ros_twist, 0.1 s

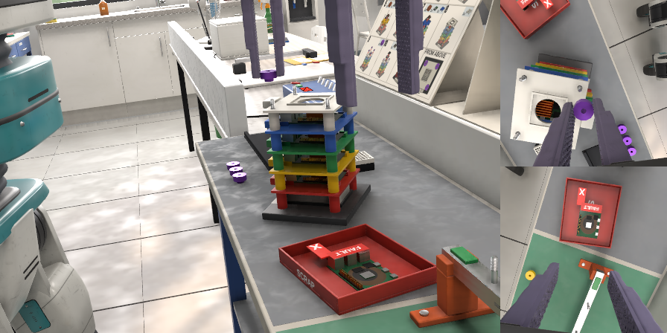R 601 -266 248, 0 0 -100, 91 42 0, 64. L 482 27 232, 0 1 -100, -100 5 0, 24. Base. Camera 510 -901 379, -7 95 -30, 99 4 -11

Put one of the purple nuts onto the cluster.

right_twist: {linear: {x: 0.000, y: 0.000, z: 0.000}, angular: {x: 0.00, y: 0.00, z: 0.00}}
right_gripper: {position: 0.064}
left_twist: {linear: {x: 0.000, y: 0.000, z: 0.000}, angular: {x: 0.00, y: 0.00, z: 0.00}}
left_gripper: {position: 0.000}
cmd_vel: {linear: {x: 0.000, y: 0.000}, angular: {z: 0.00}}
